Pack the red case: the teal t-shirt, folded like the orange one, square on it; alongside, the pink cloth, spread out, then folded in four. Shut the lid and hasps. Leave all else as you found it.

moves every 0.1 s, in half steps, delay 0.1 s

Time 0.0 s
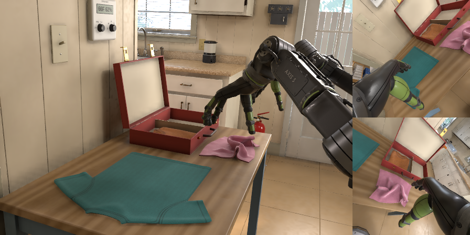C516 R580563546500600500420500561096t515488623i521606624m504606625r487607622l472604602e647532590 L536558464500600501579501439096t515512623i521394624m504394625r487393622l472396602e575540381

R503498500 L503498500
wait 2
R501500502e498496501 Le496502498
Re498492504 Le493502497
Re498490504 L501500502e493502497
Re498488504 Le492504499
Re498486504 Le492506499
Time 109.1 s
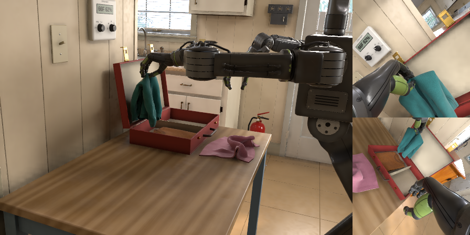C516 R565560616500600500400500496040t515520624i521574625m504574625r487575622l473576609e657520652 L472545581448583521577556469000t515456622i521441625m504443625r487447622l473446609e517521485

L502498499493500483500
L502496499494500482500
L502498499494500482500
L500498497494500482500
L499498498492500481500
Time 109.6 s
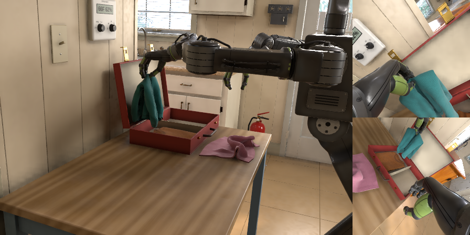C516 R565560616500600500400500496040t515520624i521574625m504574625r487575622l473576609e658520652 L472546581462591515585541465000t515456622i521441625m504443625r487447622l473446609e517517487

L499498498492500481500
L502498499493500480500r500501500
L502498499492500479500
L500498497493500480500
L500500497493500480500
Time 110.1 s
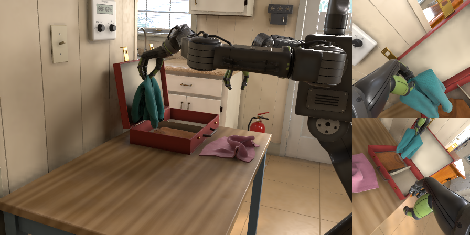C516 R565560616500600500400500496040t515520624i521574625m504574625r487575622l473576609e658520652 L473547582480598508590521463000t515456622i521442625m504444625r487447622l473446609e518515492

L502500496492500481500
L503500498492500481500
L503500498493500483500
L502500496493498483500
L502500496494498485500
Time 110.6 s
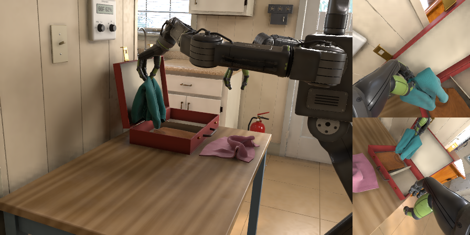C516 R565560616500600500400500496040t515520624i521574625m504574625r487575622l473576609e658520652 L473548581498600500592502462000t515456622i521442625m504444625r487448622l473446609e520513498

L502500496494500485500
L502500496495500486500
L505500496495500486500
L505500496496500488500
L505500496496500491500
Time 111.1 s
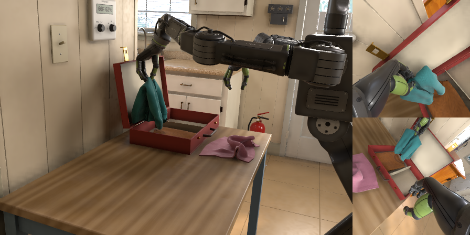C516 R565560616500600500400500496040t515520624i521574625m504574625r487575622l473576609e658520652 L474549581513599494592486462000t515457622i521442625m504444625r487448622l473446609e523512505

L502500496497500492500
L503498498
hold
L502498496500500500500
hold
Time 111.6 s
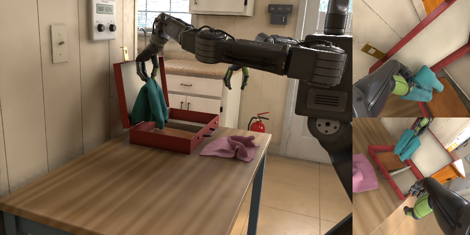C516 R565560616500600500400500496040t515520624i521574625m504574625r487575622l473576609e657520652 L475549581519598492591480463000t515457622i521442625m504444625r487448622l473446609e524511508

hold
hold
hold
hold
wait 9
L504506495
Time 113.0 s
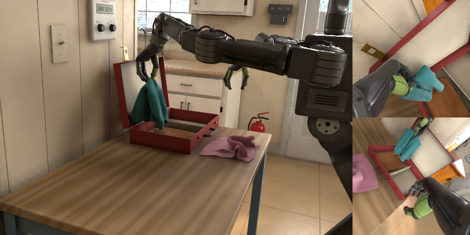C516 R565560616500600500400500496040t515520624i521574625m504574625r487575622l473576609e658520652 L475549581519598492590479463000t515457622i521442625m504444625r487448622l473446609e524511508

L508516494
L511522492
L511520492e493508490
L514518492
L517514490
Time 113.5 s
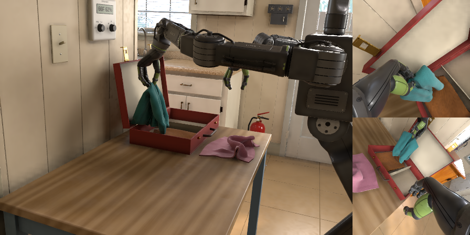C516 R565560616500600500400500496040t515520624i521574625m504574625r487575622l473576609e658520652 L477554580519598492591480463000t515457622i521442625m504444625r487448622l473446609e523514505

L522514489
L523512488501498502500
L525510487
L529508486501500502500
L531508485501500504500
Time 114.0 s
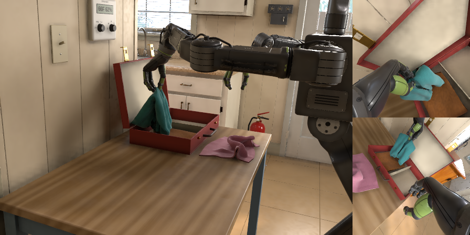C516 R565560616500600500400500496040t515520624i521574625m504574625r487575622l473576609e658519652 L483558578518598493591481463000t515457622i521442625m504444625r487448622l473446609e520517499

L531508485501500504500
L532506487502500503500
L532506487504500505500
L533506484502500506500e494500475
L533506484502502506500
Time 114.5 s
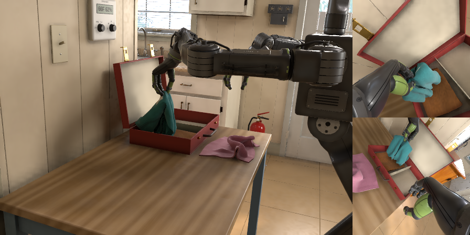C516 R565560616500600500400500496040t515520624i521574625m504574625r487575622l473576609e658519652 L491561575513599495592486463000t515457622i521442625m504444625r487448622l473446609e518520492

L533504484502500506500
L531506485502500506500
L531510485504500505500
L531510485504500505500
L529512486502500506500
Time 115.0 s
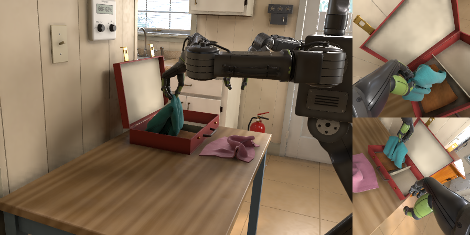C516 R565560616500600500400500496040t515520624i521574625m504574625r487575622l473576609e657520652 L499563571507600498593493463000t515457622i521442625m504444625r487448622l473446609e517521486

L531512488502500506500
L529514486502500506500
L529516486502500506500
L528518487502500506500
L525520487502500506500
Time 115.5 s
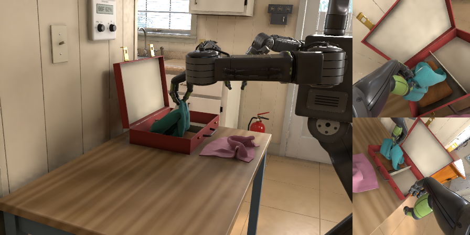C516 R565560616500600500400500496040t515520624i521574625m504574625r487575622l473576609e657520652 L507568568500600500593500463000t515457622i521442625m504444625r487448622l473446609e517524482

L522520489504500505500
L520518490502500503500
L517518490501500504500
L516522491501502504500e500504497
L514522492e502508499
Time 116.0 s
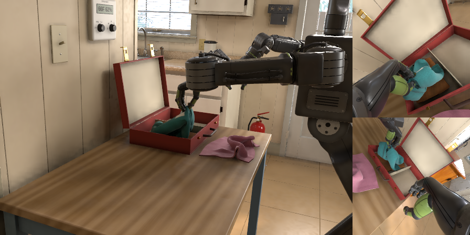C516 R565560616500600500400500496040t515520624i521574625m504574625r487575622l473576609e657520652 L512574566495600501593505463000t515457622i521442625m504444625r487448622l473446609e517528481

L514520492502500503500e503516500
L513522493e502514499
L513522493501500502500
L511522495501500502500
L508520494502500503500
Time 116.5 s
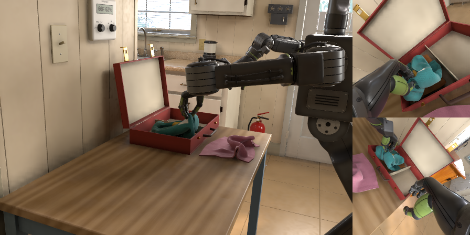C516 R565560616500600500400500496040t515520624i521574625m504574625r487575622l473576609e657520652 L515580565493600503592507462000t515457622i521442625m504444625r487448622l473446609e517531480

L505510496
L502502496
hold
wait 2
L499488498
L496478501499500498500
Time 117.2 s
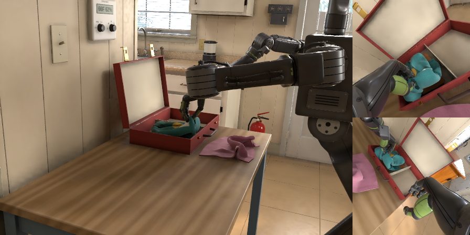C516 R565560616500600500400500496040t515520624i521574625m504574625r487575622l473576609e657520652 L516582564492600504592509462000t515456622i521442625m504444625r487448622l473446609e518533479

L493472500
L494472499499500498500
L493468500499500498500
L491468501
L490466503499500498500
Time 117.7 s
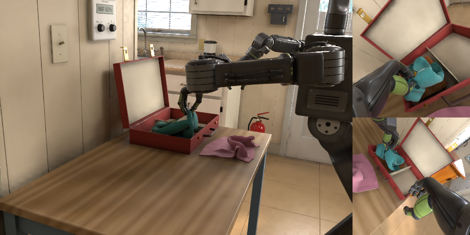C516 R565560616500600500400500496040t515520624i521574625m504574625r487575622l473576609e657520652 L514575565494600502592507462000t515457622i521442625m504444625r487448622l473446609e517529480

L488464501
L488464501500500497500
L484462502499500496500e499476506
L482460503e498468504
L481458504499500498500e499474506
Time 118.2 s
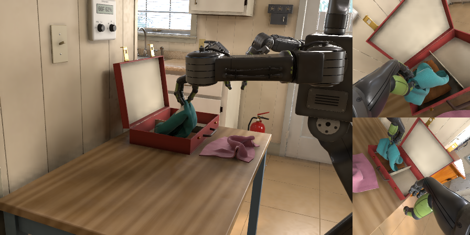C516 R565560616500600500400500496040t515520624i521574625m504574625r487575622l473576609e657520652 L510566566496600501592504462000t515457622i521442625m504444625r487448622l473446609e517524480

L481460504e500484507
L476456505500498497500e499480506
L474460502499498496500e501478504
L476460500
L476458500499500498500
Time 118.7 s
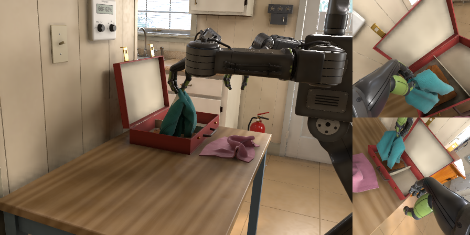C516 R565560616500600500400500496040t515520624i521574625m504574625r487575622l473577609e657520652 L503555568499600500593501463000t515457622i521442625m504444625r487448622l473446609e516518482

L474460499
L470460492
L469460485
L466460477
L464466471
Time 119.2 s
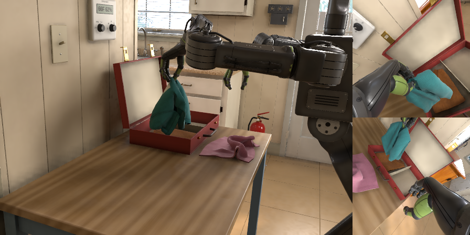C516 R565560616500600500400500496040t515520624i521574625m504574625r487575622l473576609e657520652 L495544567500600499593500463000t515457622i521442625m504444625r487448622l473446609e517513482

L465476469
L465484469
R502498499 L465492466
L466496463
L468498459e501496467
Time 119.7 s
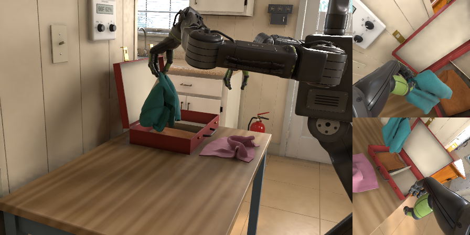C516 R565560616500600500400500496040t515520624i521574625m504574625r487575622l473576609e658520652 L485540558500600499593500463000t515457622i521442625m504444625r487448622l473446609e516511475

L470500458e501500467
L468500456e501506470
L467500455e502506469
L468500456
L470502458
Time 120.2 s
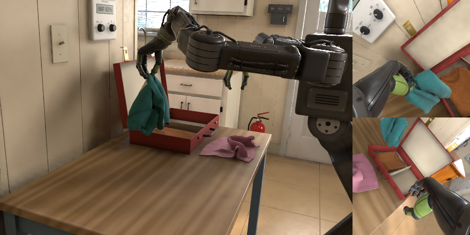C516 R565560616500600500400500496040t515520624i521574625m504574625r487575622l473576609e658519652 L476541547500600499593500463000t515457622i521442625m504444625r487448622l473446609e517512466

L469500461
L470502462
L471502467
L470502472
L471506477
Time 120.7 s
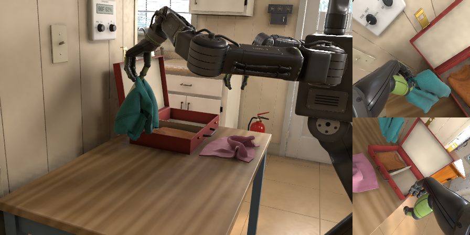C516 R565560616500600500400500496040t515520624i521574625m504574625r487575622l473576609e658520652 L467541538500600499593500463000t515457622i521442625m504444625r487448622l473446609e518514460

L472508478
L472512481
L473516483
L474520484
L472520486
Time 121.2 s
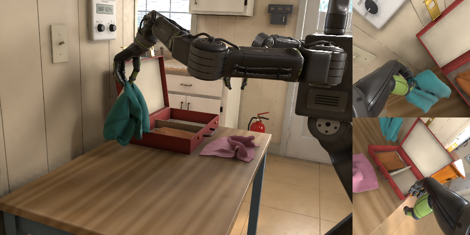C516 R565560616500600500400500496040t515520624i521574625m504574625r487575622l473576609e658520652 L458545533500600499593500463000t515457622i521442625m504444625r487448622l473446609e518516459

L475520489
L477520489
L479518491
L480518492
L481518494
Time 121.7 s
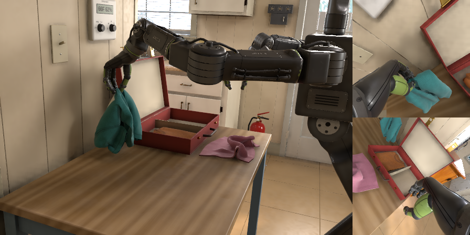C516 R565560616500600500400500496040t515520624i521574625m504574625r487575622l473576609e658520652 L451551531500600500593500463000t515457622i521442625m504444625r487448622l473446609e517518460

L484514495
L492506496
hold
hold
hold
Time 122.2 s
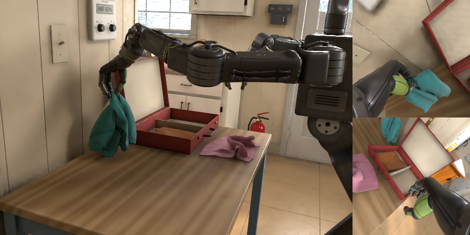C516 R565560616500600500400500496040t515520624i521574625m504574625r487575622l473576609e658520652 L448554530500600499593500463000t515457622i521442625m504444625r487448622l473446609e517520461

hold
L502498499
L503498500
hold
hold
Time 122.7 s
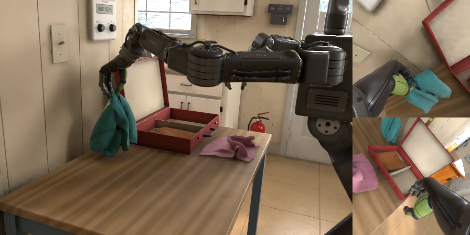C516 R565560616500600500400500496040t515520624i521574625m504574625r487575622l473576609e658520652 L448554531499600500593500463000t515457622i521442625m504444625r487448622l473446609e517520461

hold
hold
hold
hold
hold
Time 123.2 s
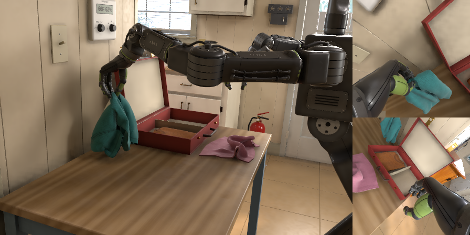C516 R565560616500600500400500496040t515520624i521574625m504574625r487575622l473576609e658520652 L448554531499600499593500463000t515457622i521442625m504444625r487448622l473446609e517520461

hold
hold
hold
hold
hold
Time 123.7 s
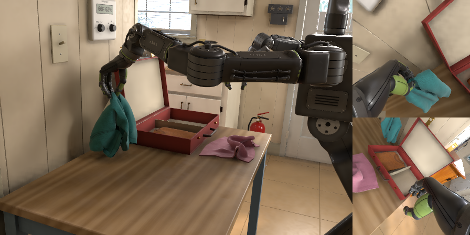C516 R565560616500600500400500496040t515520624i521574625m504574625r487575622l473576609e658520652 L448554531499600500593500463000t515457622i521442625m504444625r487448622l473446609e517520461

hold
hold
hold
hold
hold
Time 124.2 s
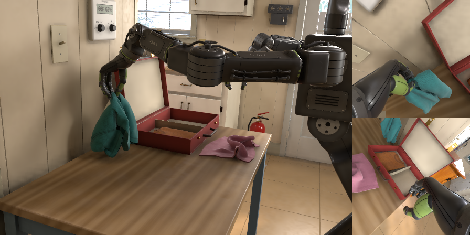C516 R565560616500600500400500496040t515520624i521574625m504574625r487575622l473576609e658520652 L448554531499600500593500463000t515457622i521442625m504444625r487448622l473446609e517520461

hold
hold
hold
hold
hold
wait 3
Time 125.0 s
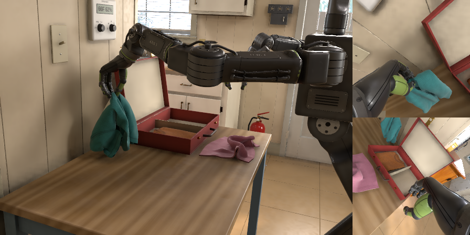C516 R565560616500600500400500496040t515520624i521574625m504574625r487575622l473576609e658520652 L448554531499600500593500463000t515457622i521442625m504444625r487448622l473446609e517520461

hold
hold
hold
hold
L508504494e501496492
L516512491
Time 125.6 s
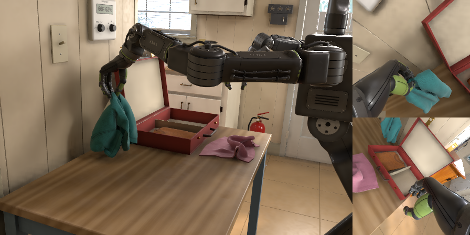C516 R565560616500600500400500496040t515520624i521574625m504574625r487575622l473576609e658520652 L448555531499600500593500463000t515457622i521442625m504444625r487448622l473446609e517520461

L522516489503502500500
L525520490
L525520490501500502500
L525520487502500503500
L528520487502500503500
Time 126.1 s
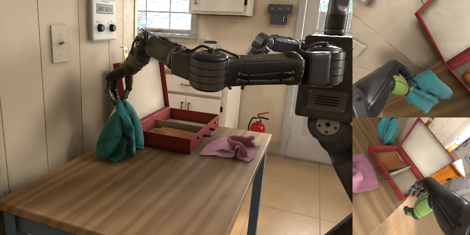C516 R565560616500600500400500496040t515520624i521574625m504574625r487575622l473576609e658520652 L454560528498600501593502462000t515457622i521442625m504444625r487448622l473446609e519522454

L529520486502500503500
L531522485502500503500
L533522484501500504500
L535522484501500504500
L535522484504500505500
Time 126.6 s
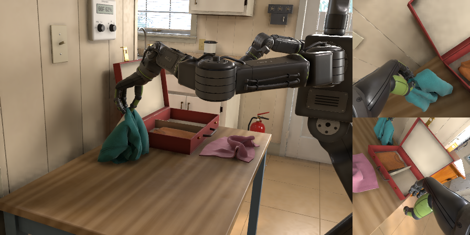C516 R565560616500600500400500496040t515520624i521574625m504574625r487575622l473576609e658520652 L462566524494600502592506462000t515457622i521442625m504444625r487448622l473446609e522526446

L535522484504502505500
L537522483502502506500
L539524482502500506500
L539526482504500505500
L537524483504500505500e517504473
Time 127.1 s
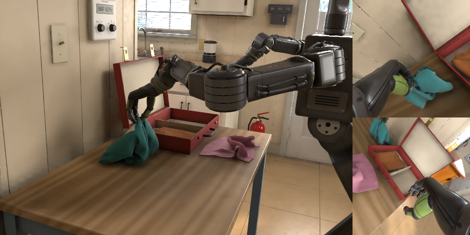C516 R565560616500600500400500496040t515520624i521574625m504574625r487575622l473576609e658520652 L471573520488599505592513462000t515456622i521442625m504444625r487448622l473446609e527530436

L538526485501500504500
L538528485501500504500
L537530483504500505500
L537528483504500505500
L537526483501500504500
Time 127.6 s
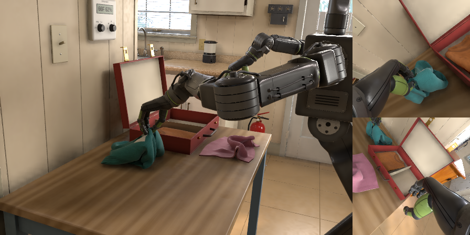C516 R565560616500600500400500496040t515520624i521574625m504574625r487575622l473577609e658520652 L481581516483598508591518463000t515456622i521442625m504444625r487448622l473446609e532532429

L537526483502500506500
L538526485502500506500
L538526485501500504500
L537524483502500503500
L537524483502500503500
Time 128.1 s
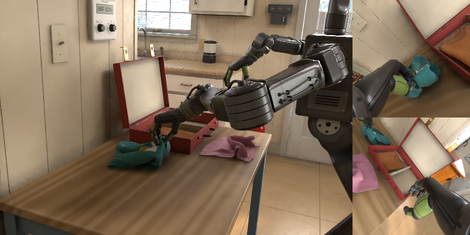C516 R565560616500600500400500496040t515520624i521574625m504574625r487575622l473576609e658520652 L491589512479597509590523463000t515456622i521442625m504444625r487448622l473446609e537535423

L537524483
L537522483501500502500
L535520484
L537518486500500503500
L537516486
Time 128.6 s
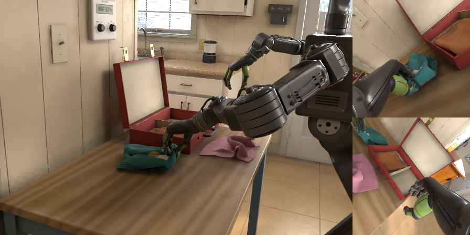C516 R565560616500600500400500496040t515520624i521574625m504574625r487575622l473576609e657520652 L500595507477597510589526463000t515456622i521442625m504444625r487448622l473446609e542537419

L537514486501500502500
L534510485e511494487
L533508484
L532506487
L531506488
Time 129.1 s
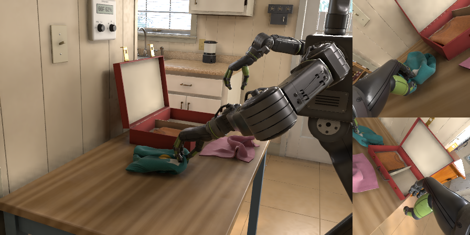C516 R565560616500600500400500496040t515520624i521574625m504574625r487575622l473576609e657520652 L509599504475596510589527463000t515456622i521442625m504444625r487448622l473446609e545537415

L529504489
L529502489
L526502488
L515500494
hold
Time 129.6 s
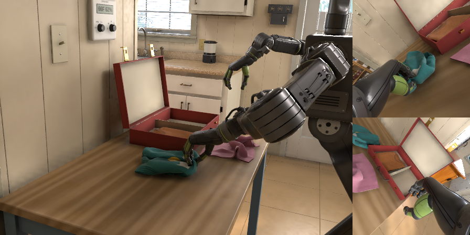C516 R565560616500600500400500496040t515520624i521574625m504574625r487575622l473576609e657520652 L517600501475596510589527463000t515456622i521442625m504444625r487448622l473446609e549537413

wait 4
L500500500
hold
L502500499
hold
hold
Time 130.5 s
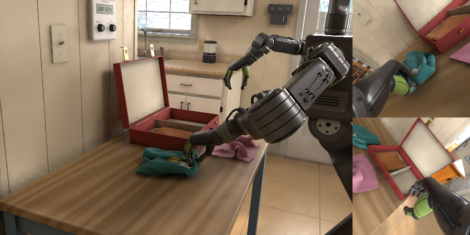C516 R565560616500600500400500496040t515520624i521574625m504574625r487575622l473577609e657520652 L517600501475596510589527463000t515456622i521442625m504444625r487448622l473446609e549537413

hold
L502498499t502490496i500509497
L503496498499500498500t502492497i500508498m500504499
L503496498498500494500t501496499i500506499m500502500r500498500l500498500
L503496498498500494500t500506501i499499500m500497500r500492500l500494500
L503496498498500497500t500512502i499495500m500493500r500492499l500492500
L504496499498500497500t500511502r500491500l499491500
